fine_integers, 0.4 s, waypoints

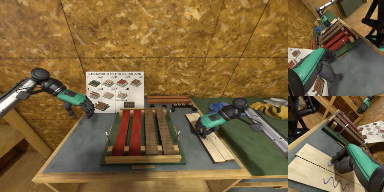R 462 -315 425, 1 5 -100, 0 100 5, 0, tips 13 47 117, 24 44 123, 3 52 125, -13 53 122, -28 55 109. L 486 306 542, 0 0 -100, -3 100 0, 57, tips 15 -11 124, 21 -83 126, 4 -83 126, -13 -83 122, -27 -85 109. Base. Head 0 26. Camera 135 0 870, 85 0 -52, 0 -100 0
46225,-31510,42519,11,31299,764,0,1261,4710,11746,2444,4389,12349,280,5208,12477,-1279,5275,12213,-2776,5470,10945,48632,30585,54153,468,-31385,27,5667,1515,-1091,12418,2098,-8250,12551,438,-8267,12559,-1261,-8307,12181,-2739,-8453,10949,0,0,0,2,4516

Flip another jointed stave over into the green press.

43851,-31839,44335,-51,31299,760,6180,1241,630,12242,2480,8609,12788,293,8506,12584,-1224,8428,12203,-2736,8694,10956,48625,30569,54145,469,-31384,25,5663,1506,-1107,12418,2100,-8234,12550,442,-8264,12557,-1263,-8291,12179,-2735,-8451,10950,-3,3,-1,4,4516
